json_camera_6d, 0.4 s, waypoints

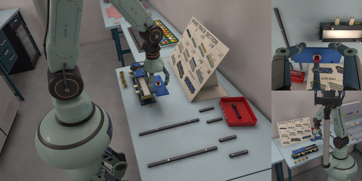R 90 -26 886, 13 77 62, 31 -63 71, 74, tips 0 -42 147, 37 24 146, -42 24 150. Base. Camera 677, -13 -76 -63
{"arm": {"position": [0.090, -0.026, 0.886], "rotation": [-0.941, -0.103, 0.322, 0.313, -0.629, 0.711], "gripper": 0.074, "thumb": [0.000, -0.042, 0.147], "index": [0.037, 0.024, 0.146], "middle": [-0.042, 0.024, 0.150]}, "base": [0.000, 0.000, 0.000]}

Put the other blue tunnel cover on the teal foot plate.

{"arm": {"position": [0.035, -0.063, 0.947], "rotation": [-0.942, -0.108, 0.317, 0.311, -0.634, 0.708], "gripper": 0.059, "thumb": [0.000, -0.036, 0.146], "index": [0.027, 0.024, 0.145], "middle": [-0.025, 0.015, 0.148]}, "base": [0.000, 0.000, 0.000]}
